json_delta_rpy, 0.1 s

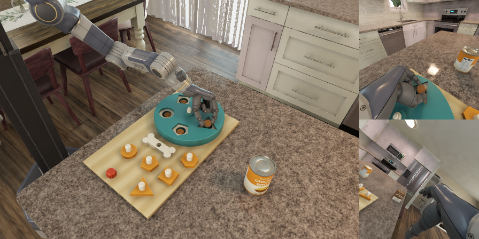R 484 -101 238, 65 17 -74, 72 19 67, 96, tips 15 -12 123, 21 106 124, 4 106 125, -13 107 122, -28 104 102. L 611 468 60, 53 -21 -82, -37 -93 0, 11, tips 16 -28 124, 15 -65 125, 7 -44 66, -10 -41 60, -22 -41 54. Base. Camera 1063 -6 720, -55 43 -71, 62 79 0

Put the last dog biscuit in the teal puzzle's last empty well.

{"left": {"grip": 0.00, "thumb": {"thumb_x": -0.3, "thumb_y": 2.2, "thumb_z": 1.2}, "index": {"index_x": -0.5, "index_y": -2.9, "index_z": 1.1}}}
